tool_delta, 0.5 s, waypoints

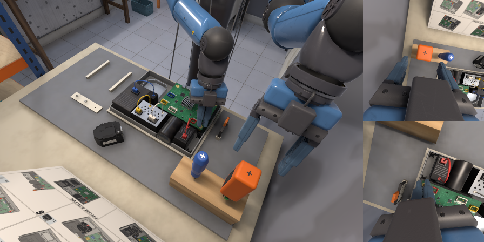R 105 472 326, -1 94 -35, -100 0 2, 8. L 168 298 143, -21 91 -35, -86 0 52, 72. Camera 564, 7 82 56, 100 -9 0

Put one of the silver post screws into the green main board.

R499501510500500500492 L500500500
